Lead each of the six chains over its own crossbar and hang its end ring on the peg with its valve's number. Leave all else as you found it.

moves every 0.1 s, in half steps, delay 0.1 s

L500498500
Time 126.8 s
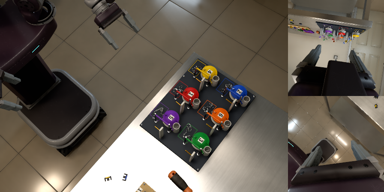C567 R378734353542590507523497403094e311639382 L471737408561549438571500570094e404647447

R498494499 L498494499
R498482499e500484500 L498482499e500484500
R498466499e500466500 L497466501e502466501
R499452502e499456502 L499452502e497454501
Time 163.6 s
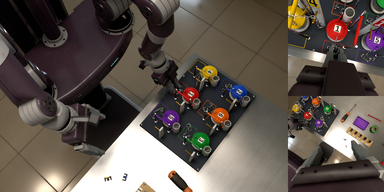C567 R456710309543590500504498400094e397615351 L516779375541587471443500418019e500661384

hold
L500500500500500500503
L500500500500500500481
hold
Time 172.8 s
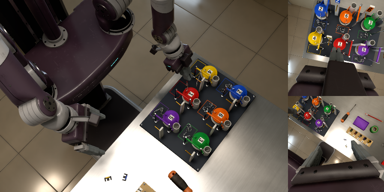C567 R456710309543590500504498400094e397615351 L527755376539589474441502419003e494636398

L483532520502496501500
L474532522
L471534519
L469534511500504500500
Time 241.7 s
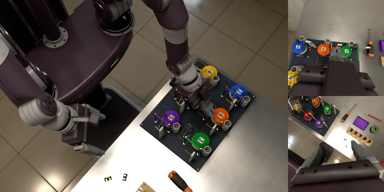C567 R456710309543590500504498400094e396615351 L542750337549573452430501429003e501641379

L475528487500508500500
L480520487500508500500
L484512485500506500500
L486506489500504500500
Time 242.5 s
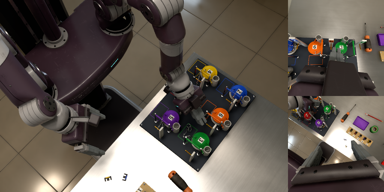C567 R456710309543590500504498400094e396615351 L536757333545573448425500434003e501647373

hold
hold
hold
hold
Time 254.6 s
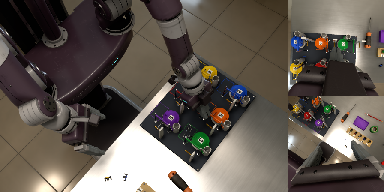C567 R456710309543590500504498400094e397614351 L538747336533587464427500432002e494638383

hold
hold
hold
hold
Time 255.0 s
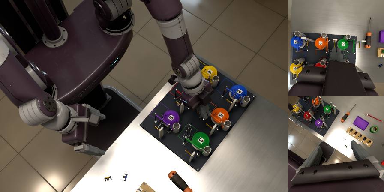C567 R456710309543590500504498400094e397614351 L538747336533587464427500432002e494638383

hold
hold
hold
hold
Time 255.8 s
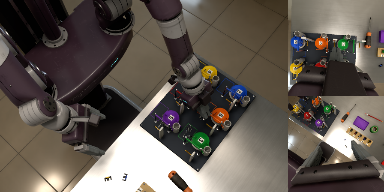C567 R456710309543590500504498400094e397614351 L538747336533587464427500432002e494638383

hold
hold
hold
hold
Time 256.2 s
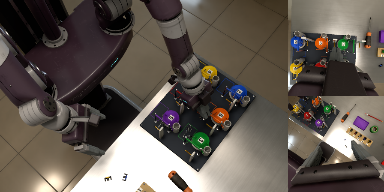C567 R456710309543590500504498400094e397614351 L538747336533587464427500432002e494638383

hold
L502502497
L507504493
L509506489
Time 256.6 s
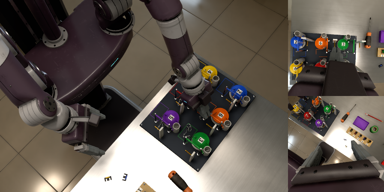C567 R456710309543590500504498400094e397614351 L538747336533587464427500432002e494638383

L509506489
L508506491
L508504491
L508502491
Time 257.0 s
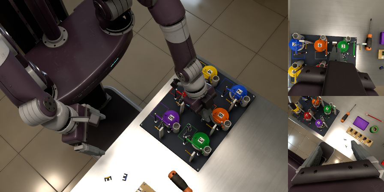C567 R456710309543590500504498400094e397614351 L540749333533587464427500432002e496640381

L507500493
L506498494
L506500499
L504500500
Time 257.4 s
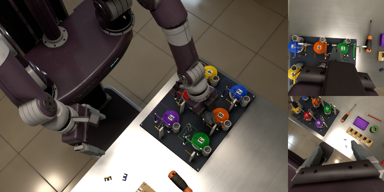C567 R456710309543590500504498400094e397614351 L542749331533587464427500432002e497641380

L504500500
L504498500
L505498503
L506498502500498500500
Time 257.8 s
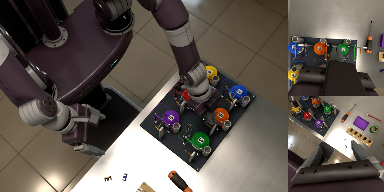C567 R456710309543590500504498400094e397614351 L543749331533587464427500432002e497642380

L506500499
L508500495
L508500495
L506500494
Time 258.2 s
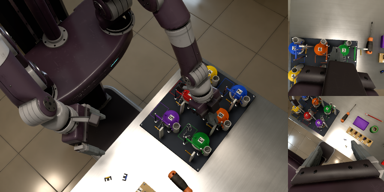C567 R456710309543590500504498400094e397614351 L545750331534587465427500431002e498642379

L506502494
L504504498
L502510504
L499516509498498499500
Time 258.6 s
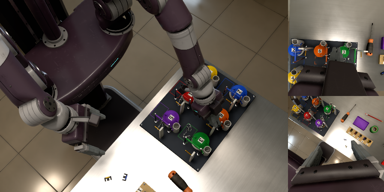C567 R456710309543590500504498400094e397614351 L546750329534587465428500431002e499643378

L500520512
L501518510500498500500
L502512508
L500506504
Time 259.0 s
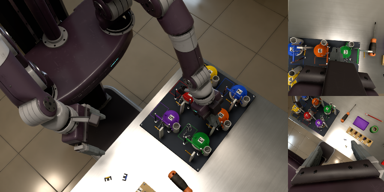C567 R456710309543590500504498400094e397614351 L547754331534587465428500430002e501646378

hold
hold
hold
hold
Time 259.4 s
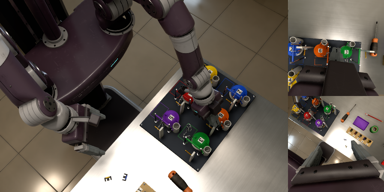C567 R456710309543590500504498400094e397614351 L547756331534587465428500430002e501646378

L499498502
hold
hold
hold
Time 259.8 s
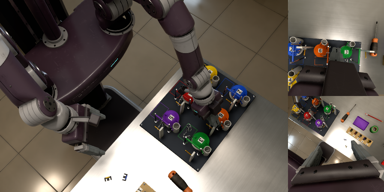C567 R456710309543590500504498400094e397614351 L547756331534587465428500430002e501646378

hold
hold
hold
hold
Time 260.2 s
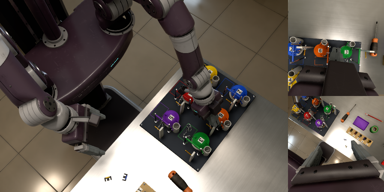C567 R456710309543590500504498400094e397614351 L547755331534587465428500430002e501646378

hold
hold
hold
hold
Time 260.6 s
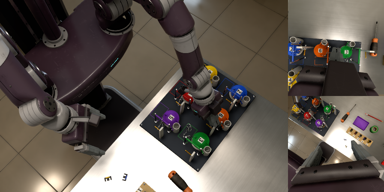C567 R456710309543590500504498400094e397614351 L547755331534587465428500430002e501646378

hold
hold
hold
hold
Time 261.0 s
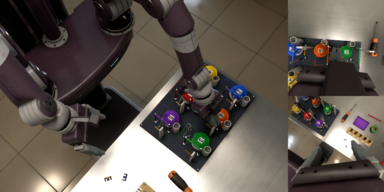C567 R456710309543590500504498400094e397614351 L547755331534587465428500430002e501646378

hold
hold
hold
hold
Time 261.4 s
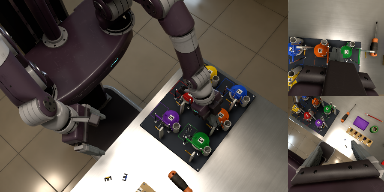C567 R456710309543590500504498400094e397614351 L547755331534587465428500430002e501646378

hold
hold
hold
hold
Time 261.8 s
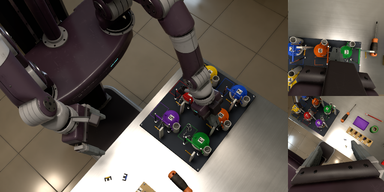C567 R456710309543590500504498400094e397614351 L547755331534587465428500430002e501646378

hold
hold
hold
hold
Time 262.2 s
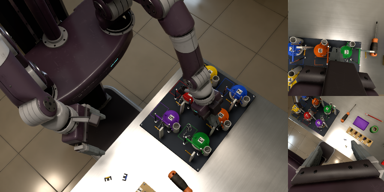C567 R456710309543590500504498400094e397614351 L547755331534587465428500430002e501646378

hold
hold
hold
L499498502500500500512
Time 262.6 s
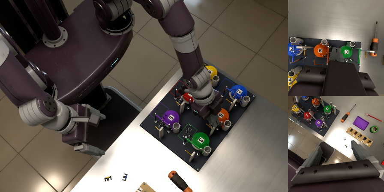C567 R456710309543590500504498400094e397614351 L547755331534587465428500430002e501646378

hold
hold
hold
hold
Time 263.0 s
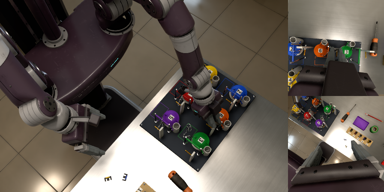C567 R456710309543590500504498400094e397614351 L547755331534587465428500430014e501646378

hold
L496494502
L494490506
L486486507501498503500
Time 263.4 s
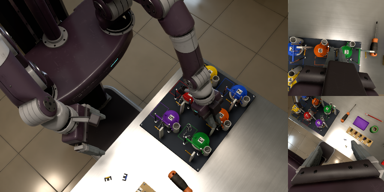C567 R456710309543590500504498400094e397614351 L547755331534587465428500430014e501646378

L480488506503498507500
L471504501509496513500
L463522498515496521500
L455534493519494526500
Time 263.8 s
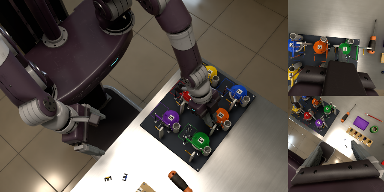C567 R456710309543590500504498400094e397614351 L543754332530590468429498429014e499644378

L450540489520492527500
L452542490523492524500
L455538493524492522500
L464528493517494518500
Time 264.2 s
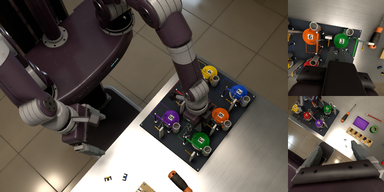C567 R456710309543590500504498400094e397614351 L533762330514598483434497425014e500650371

L476518497510496511500
L488508500506498506500
hold
hold
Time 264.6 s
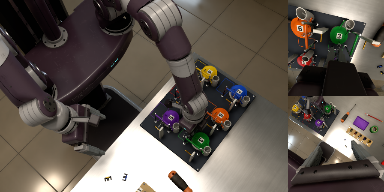C567 R456710309543590500504498400094e397614351 L528767329505600493437498422014e500654366

hold
hold
hold
hold
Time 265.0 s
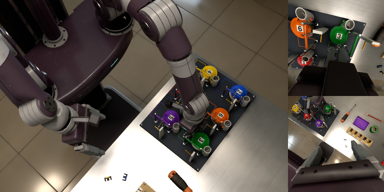C567 R456710309543590500504498400094e397614351 L528767329505600493437498422014e500654366

L500498504
hold
L499498502
hold
L499498502498500499500
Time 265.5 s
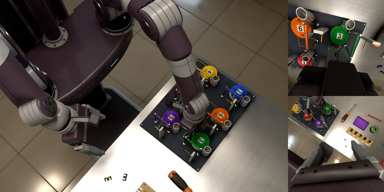C567 R456710309543590500504498400094e397614351 L528767329505600493437498422014e500654366

L498500503495502497500
L498504506493504493503
L499508509489508488500
L500512512485510483505
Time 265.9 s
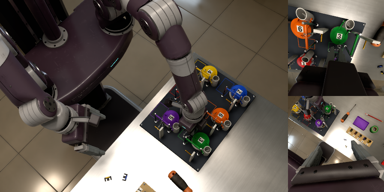C567 R456710309543590500504498400094e397614351 L528768330507599490436497423015e500654367

L500510514482512479500
L497510512481512478500
L496512510481512481500
L495512511483510482500
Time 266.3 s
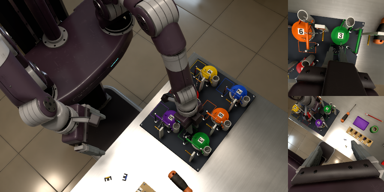C567 R457710309543590500504498400094e397614351 L528770332520595478429498429020e497654371

L498514511486508484503
L500520507491506487500
L501522503494504491500
L502516501
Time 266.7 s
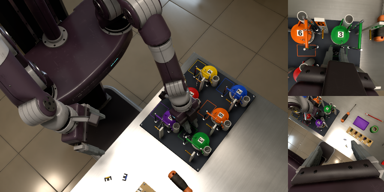C567 R456710309543590500504498400094e397614351 L528774333529590467425499434023e488665384

L500510500
L500504500
L500502500
hold
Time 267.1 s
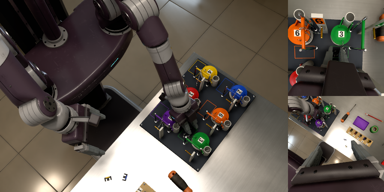C567 R456710309543590500504498400094e397614351 L529776333530589465424500434023e486669386

hold
hold
L500500500
L503504499
L503506499503500499500
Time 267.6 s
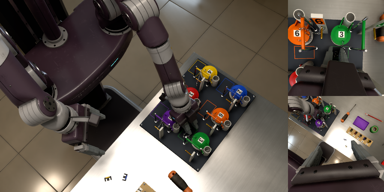C567 R456710309543590500504498400094e397614351 L529777332530589465424500434023e486670386

L501508498
L501508498500500500500
L501506498
L502504501
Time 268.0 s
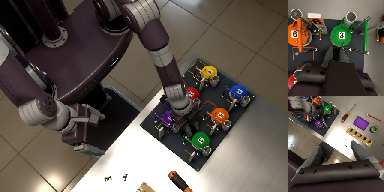C567 R456710309543590500504498400094e397614351 L530778332530589466424500434023e487671385

L500504500
hold
hold
hold
L499498502500500500477
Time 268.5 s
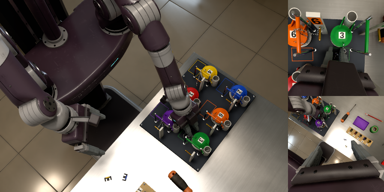C567 R456710309543590500504498400094e397614351 L530779332530589466424500434023e487673384

hold
hold
L500500500
hold
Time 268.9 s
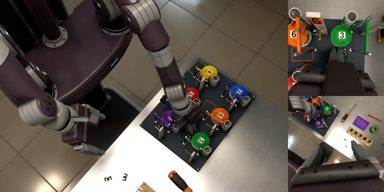C567 R456710309543590500504498400094e397614351 L530779332530589466424500434003e487672384

hold
L499500502
hold
hold
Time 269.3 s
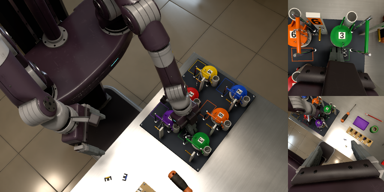C567 R456710309543590500504498400094e397614351 L530779332530589466424500434003e487672384

L498496503
L497490505
L493480507
L492472509502500501500
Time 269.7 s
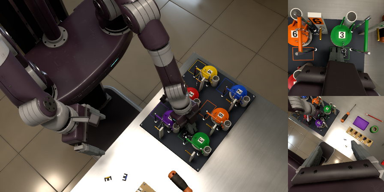C567 R456710309543590500504498400094e397614351 L529778332530589466424500434003e487672385

L492464505507502504500
L496460500511502509500
L499468494514502511500
L502478494514502511500
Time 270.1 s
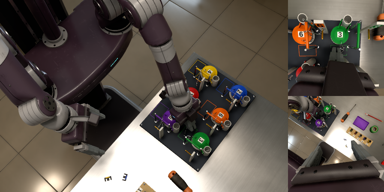C567 R456710309543590500504497400094e397614351 L528771333526592470424500435003e489662382

L504482490514502511500
Re500502500 L503482492514500511500e545458441
Re500504500 L504482490516500512500e535468453
Re500504500 L506482487516502512500e520486472
